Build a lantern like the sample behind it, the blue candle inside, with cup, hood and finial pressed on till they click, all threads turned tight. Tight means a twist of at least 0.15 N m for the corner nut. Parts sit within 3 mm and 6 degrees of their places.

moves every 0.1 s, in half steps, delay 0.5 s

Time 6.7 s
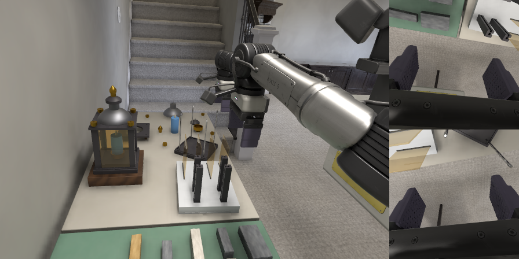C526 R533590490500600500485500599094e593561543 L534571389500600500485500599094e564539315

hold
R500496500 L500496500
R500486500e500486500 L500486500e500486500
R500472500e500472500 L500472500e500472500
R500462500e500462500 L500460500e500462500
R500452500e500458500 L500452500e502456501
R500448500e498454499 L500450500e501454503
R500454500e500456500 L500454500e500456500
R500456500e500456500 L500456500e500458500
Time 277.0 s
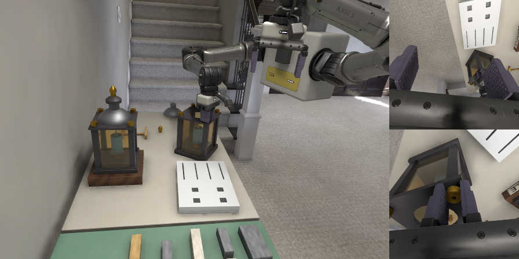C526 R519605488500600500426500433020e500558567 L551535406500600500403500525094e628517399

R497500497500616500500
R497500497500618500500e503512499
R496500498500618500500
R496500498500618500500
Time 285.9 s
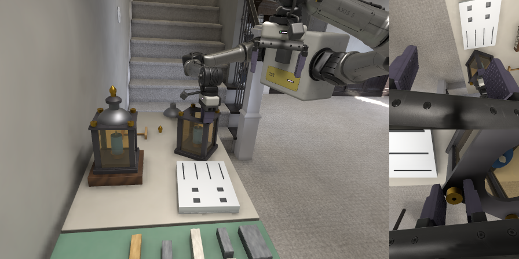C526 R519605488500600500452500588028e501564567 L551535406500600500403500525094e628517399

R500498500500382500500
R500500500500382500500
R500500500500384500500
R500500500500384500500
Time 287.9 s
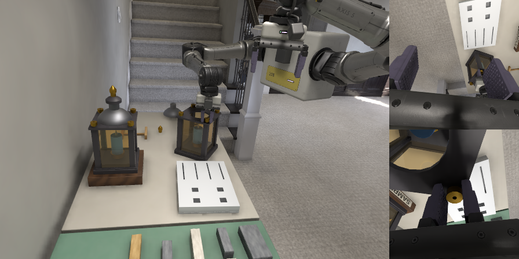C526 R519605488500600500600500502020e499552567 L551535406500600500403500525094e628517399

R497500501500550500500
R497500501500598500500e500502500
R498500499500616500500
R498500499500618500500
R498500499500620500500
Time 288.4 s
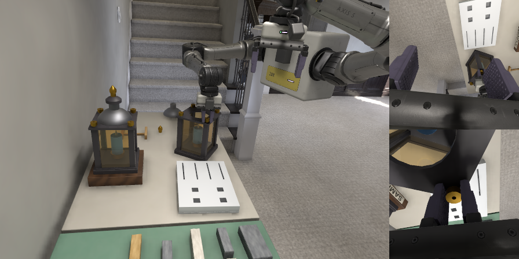C526 R519605488500600500600500504020e499552567 L552535406500600500403500525094e628517399

R498500499500620500500e501504498
R498500499500618500500
R498500499500618500500
R498500499500618500500
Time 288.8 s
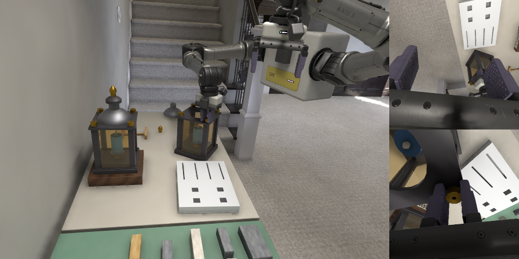C526 R519605488500600500574500432020e499554567 L551535406500600500403500525094e628517399

R498500499500618500500
R498500499500618500500e502504496
R498500499500618500500
R498500499500616500500
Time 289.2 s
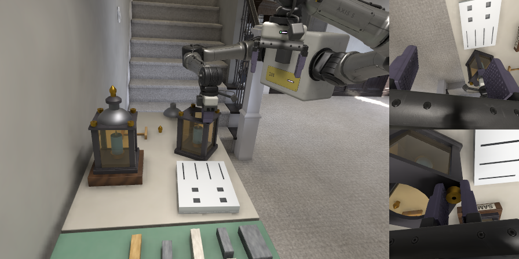C526 R519605488500600500494500400020e500555567 L551535406500600500403500525094e628517399

R498500499500616500500
R498500499500618500500
R498500499500618500500e502512501
R498500499500618500500
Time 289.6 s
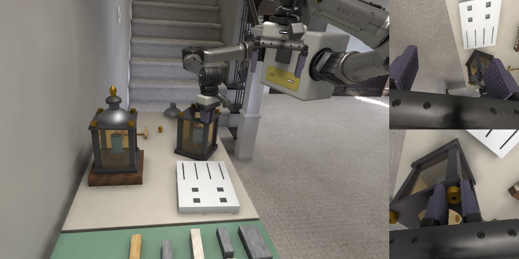C526 R519605488500600500420500441020e500557567 L551535406500600500403500525094e628517399

R498500499500618500500
R498500499500618500500
R498500499500618500500e503512499
R498500499500618500500
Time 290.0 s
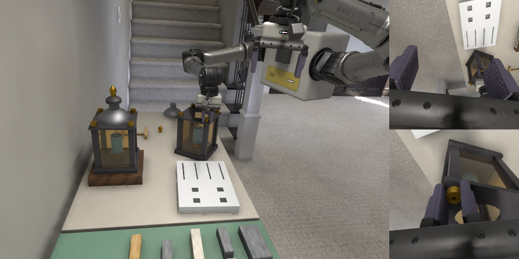C526 R519605488500600500403500523020e500561567 L552535406500600500403500525094e628517399

R498500499500618500500
R498500499500618500500
R498500499500618500500e504516500
R498500499500618500500
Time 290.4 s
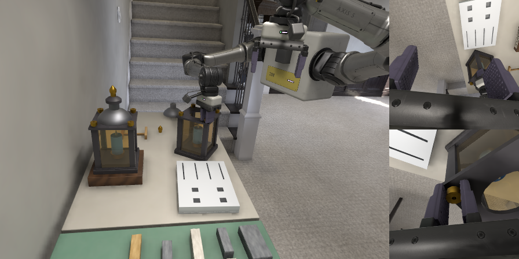C526 R519605488500600500456500590020e501564567 L552535406500600500403500525094e628517399

R498500499500610500510
R498500499500568500508
R498500499500524500500
hold
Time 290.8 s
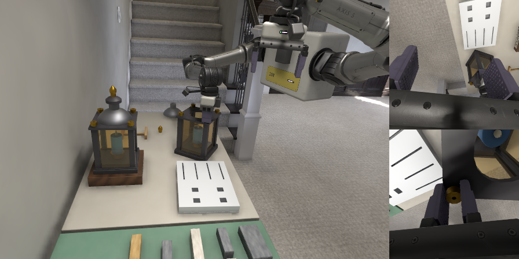C526 R519605488500600500541500591020e502568567 L552535406500600500403500525094e628517399

hold
hold
R502500501500492500500
R500500500500452500500
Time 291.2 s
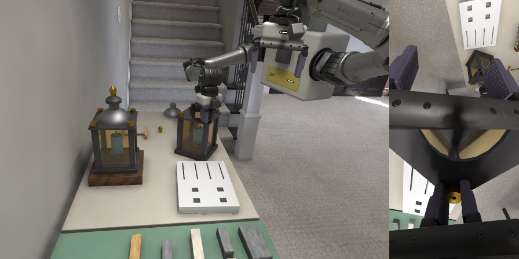C526 R519605488500600500581500559020e503571567 L552535406500600500403500525094e628517399

R500500500500410500500e494480504
R500500500500390500500
R500498500500386500500
R500500500500384500500
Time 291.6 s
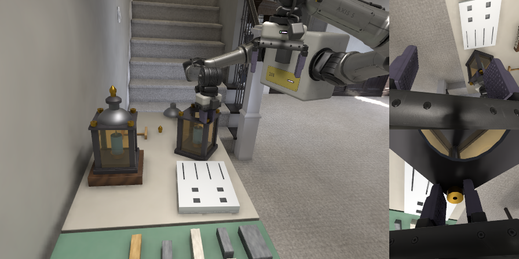C526 R519605488500600500580500560028e503571567 L551535406500600500403500525094e628517399

R500500500500384500500e494476499
R500500500500384500500
R500498500501386498500
R500500500501386498500
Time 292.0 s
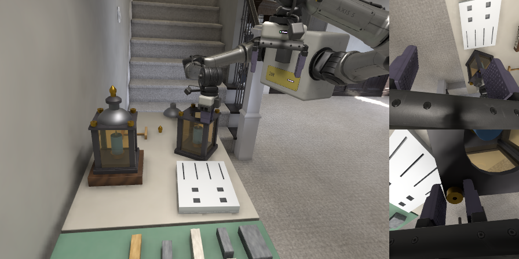C526 R519605488500600500518500598028e502567567 L551535406500600500403500525094e628516399

R500500500500386500500
R500500500500384500500
R500500500500384500500e496480498
R500500500500384500500
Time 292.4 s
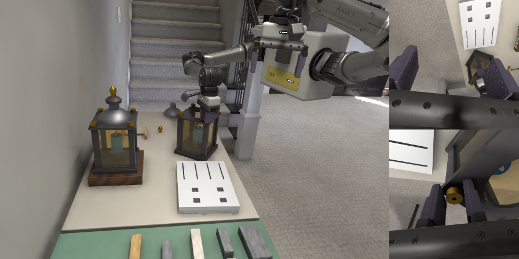C526 R519605488500600500437500578028e501563567 L551535406500600500403500525094e628517399

R500500500500386500500
R500500500500386500500
R500500500500386500500
R500500500500384500500e498484499
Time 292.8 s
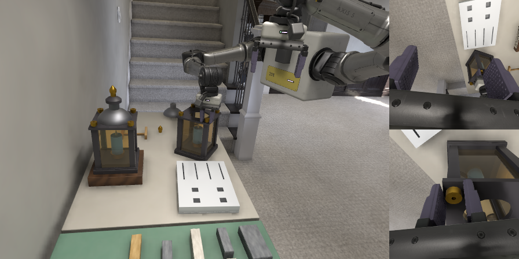C526 R519605488500600500400500503028e500560567 L551535406500600500403500525094e628517399

R500500500500384500500
R500498500500386500500
R500500500501386498500
R500500500500384500500
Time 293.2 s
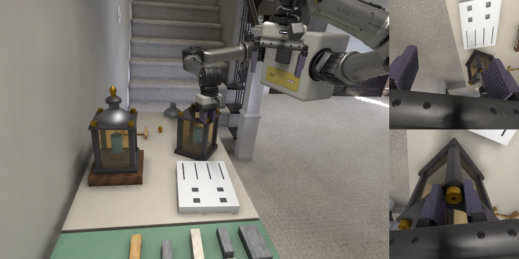C526 R519605488500600500432500427028e500557567 L551535406500600500403500525094e628517399

R500500500500384500488e499486497
R500500500500386500500
R498500499500394500500
R500500500500432500500
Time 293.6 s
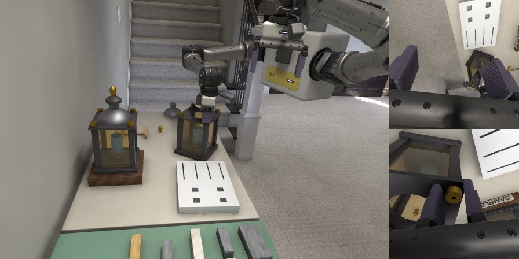C526 R519605488500600500511500401028e500555567 L551535406500600500403500525094e628517399

hold
hold
R499500502500500500495
hold
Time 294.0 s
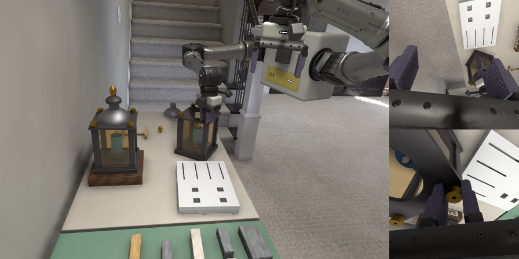C526 R519605488500600500581500441021e499553567 L551535406500600500403500525094e628517399

hold
R499500502500546500490
R499500502500592500500
R500500500500610500500e500502500
R500500500500610500500
R500500500500610500500
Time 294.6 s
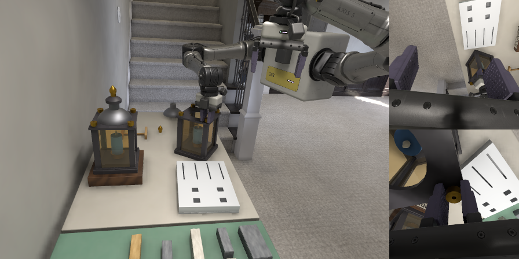C526 R519605488500600500587500451021e499553567 L551535405500600500403500525094e628517399

R500500500500610500500
R500500500500610500500
R500500500500612500500
R500500500500612500500e501508503
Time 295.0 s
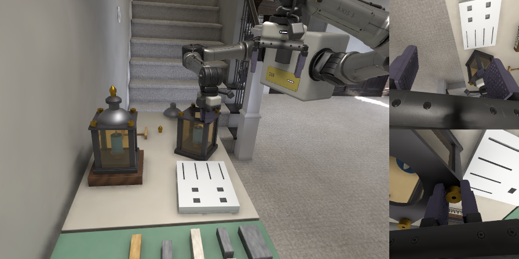C526 R518605488500600500541500409020e499554567 L551535406500600500403500525094e628517399

R501500498500610500500
R501500498500610500500
R499500497500610500500e501510503
R499500497500612500500
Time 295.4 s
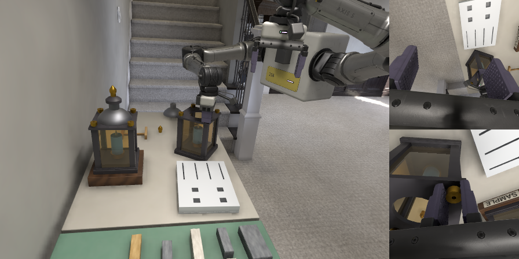C526 R519605488500600500461500408020e500557567 L551535406500600500403500525094e628517399

R499500497500612500500
R499500497500610500500
R499500497500610500500e502510501
R496500498500610500500
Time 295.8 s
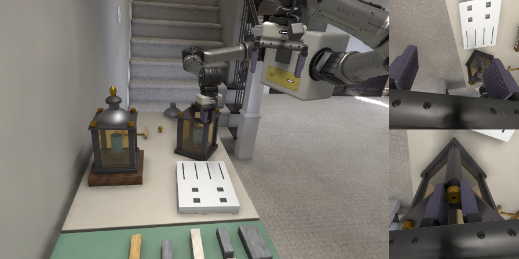C526 R519605488500600500406500466020e500559567 L551535406500600500403500525094e628517399

R496500498500610500500
R496500498500612500500
R498500499500612500500e503512499
R498500499500612500500
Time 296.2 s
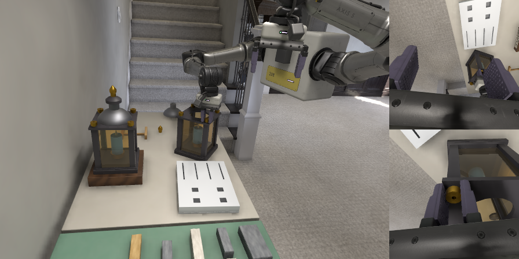C526 R519605488500600500411500546020e501562567 L551535406500600500403500525094e628517399

R500500500500604500500
R500500500500476500500
hold
hold
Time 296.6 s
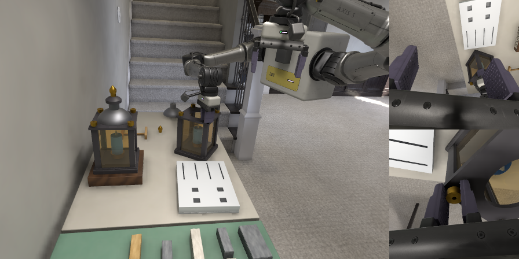C526 R519605488501600500473500596020e501565567 L551535406500600500403500525094e628517399

hold
hold
R500500500500506500500
R500500500500516500500
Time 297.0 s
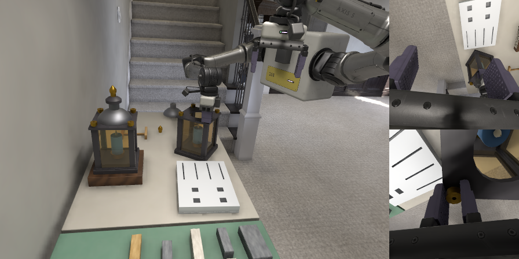C526 R519605488500600500499500600020e501566567 L551535406500600500403500525094e628517399

R500500500500526500500
R500500500500530500500
R500500500500492500500
hold
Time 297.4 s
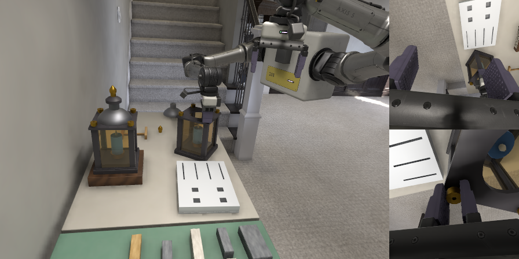C526 R519605488500600500495500600019e501566567 L551535406500600500403500525094e628517399

hold
hold
hold
R500500500500498500516
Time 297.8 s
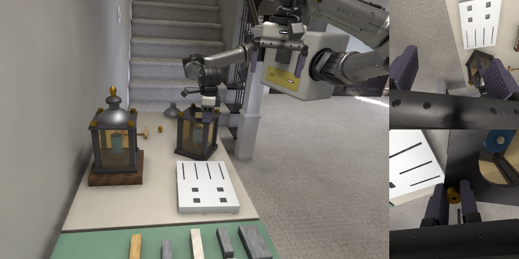C526 R519605488501600500504500600020e502566567 L551535406500600500403500525094e628517399

hold
hold
hold
hold
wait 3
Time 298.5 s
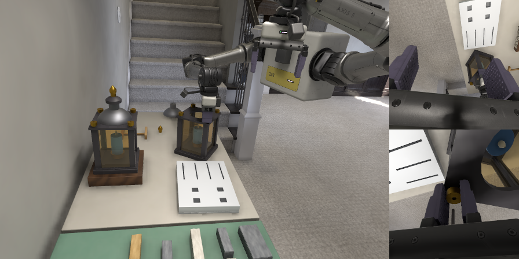C526 R519605488500600500500500600019e502566567 L551535406500600500403500525094e628517399

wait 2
R499474502
R496448509500500500524
R485446539
R473462576
R465484603
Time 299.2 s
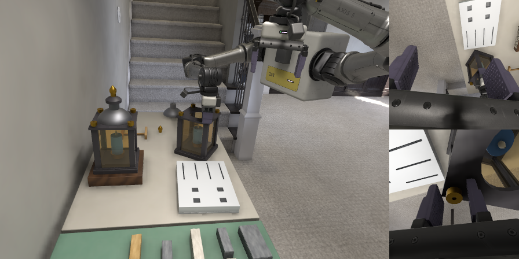C526 R519605488501600500499500600035e502566567 L551535406500600500403500525094e628517399

R460500614e485492614
R460508616
R460508616
R462510615
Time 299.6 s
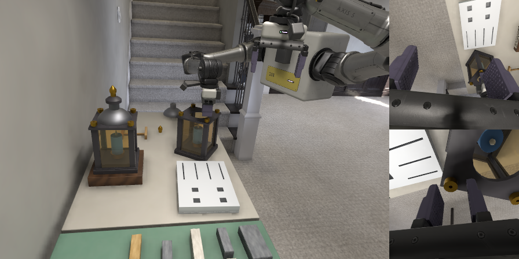C526 R516596493500600500499500600035e499562575 L551535405500600500403500525094e628517399

R460510614
R460508616
R460508616
R460508616
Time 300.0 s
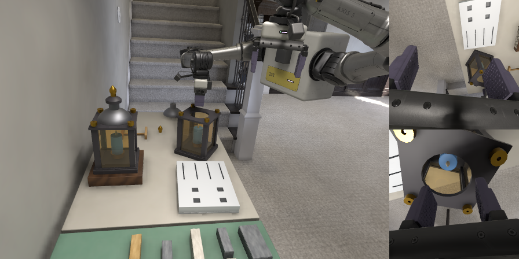C526 R508596518500600500499500600059e497561601 L551535406500600500403500525094e628517399

R460510616
R460508616e552478600
R460508614e555476592
R460508616e558478582
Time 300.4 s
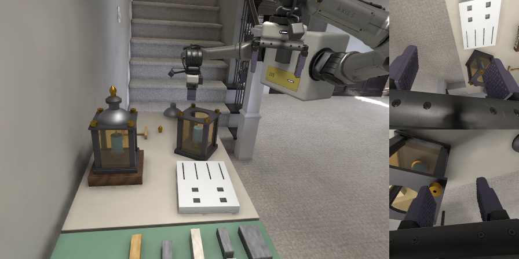C526 R499597543500600500499500600059e502560627 L551535406500600500403500525094e628517399

R460510616e557476573
R460510614
R460514614
R461532607
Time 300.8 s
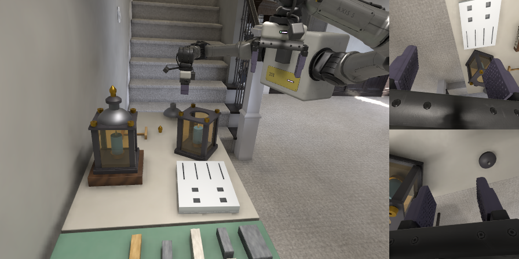C526 R491599568501600500499500600059e514556649 L551535406500600500403500525094e628517399

R466556596
R475580572
R483594547
R492586523501500503500
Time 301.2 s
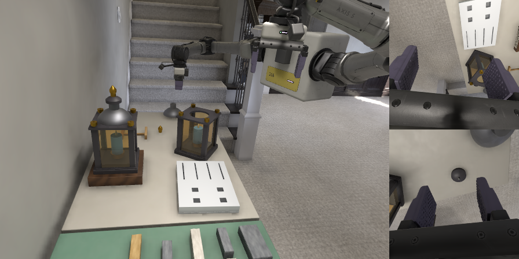C526 R482601592501600500499500600059e526552663 L551535406500600500403500525094e628517399

R497564507
R500536500
hold
hold
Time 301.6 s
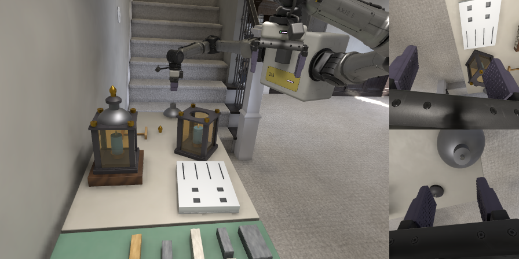C526 R475615611501600500500500600059e531553668 L551535406500600500403500525094e628517399

hold
R500516500500500500497
R500534500500500500492
R500544500
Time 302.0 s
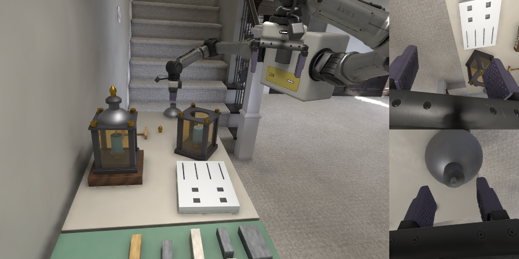C526 R475627613500600500499500600059e531555667 L551535406500600500403500525094e628517399

R500546500500500500489
R500542500
R500534500
R500520500
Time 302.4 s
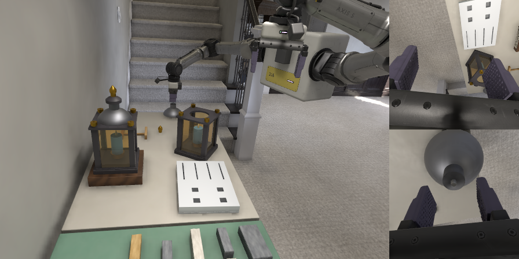C526 R475630613500600500499500600059e530556666 L551535406500600500403500525094e628517399

hold
hold
R500498500500500500479
hold
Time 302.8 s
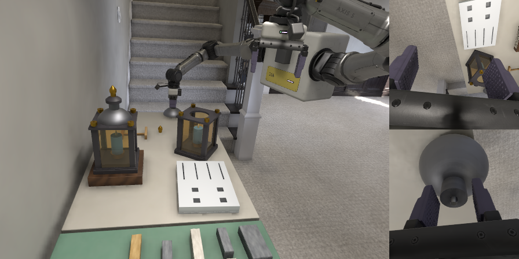C526 R475639613500600500499500600048e529560665 L551535406500600500403500525094e628517399

hold
hold
hold
hold
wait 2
